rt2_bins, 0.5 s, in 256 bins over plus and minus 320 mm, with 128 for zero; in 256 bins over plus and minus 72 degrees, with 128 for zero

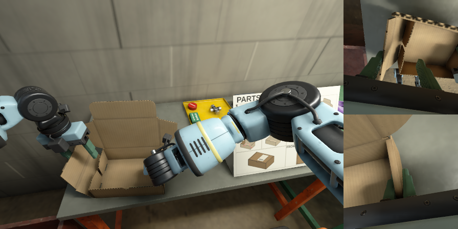R 514 -39 26, 55 -7 -83, -12 -99 0, 9. L 523 212 134, -2 -15 -99, -12 -98 15, 66. Base. Head -10 40. Camera 183 -15 552, 76 -13 -64, -17 -98 0

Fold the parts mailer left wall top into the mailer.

0 128 128 128 128 128 128 255 125 104 126 115 129 128 115 128 128 128 128 128
